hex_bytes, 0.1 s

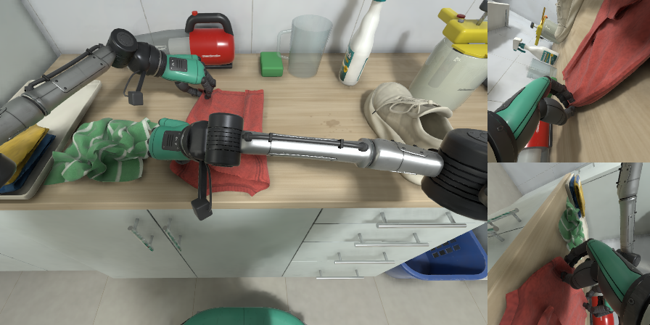R -145 395 325, -7 83 55, -99 -13 8, 11, tips 15 33 124, 24 57 125, 6 60 125, -10 40 66, -22 39 60. L -113 397 541, 19 89 42, -98 21 0, 0, tips 16 -41 122, 23 -56 124, 6 -55 124, -10 -43 56, -22 -42 51. Base. Head 0 46. Camera 1295, 0 80 61, 100 0 0

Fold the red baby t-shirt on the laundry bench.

8008008007E980080AF7B8008008008008008008007EE7FC800800800800800800800800800800800800FE9800800800800800800800800800800800800800800800800800800800800
